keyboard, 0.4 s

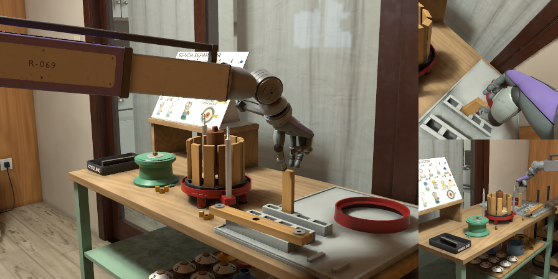R 193 295 1138, 0 100 0, 74 0 67, 26, tips 15 27 122, 24 68 123, 6 68 123, -9 32 79, -18 32 70. Base. Camera 456, 0 20 98, 100 2 0

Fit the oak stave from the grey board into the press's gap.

> a1 f24
